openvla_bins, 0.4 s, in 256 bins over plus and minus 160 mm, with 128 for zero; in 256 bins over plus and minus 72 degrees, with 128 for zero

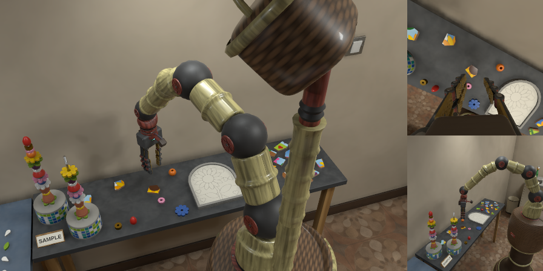R -206 118 1671, 1 77 64, 69 -47 55, 46. Base. Camera 2047, -1 -77 -64

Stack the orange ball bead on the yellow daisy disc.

167 131 191 128 126 126 88 128 128 128
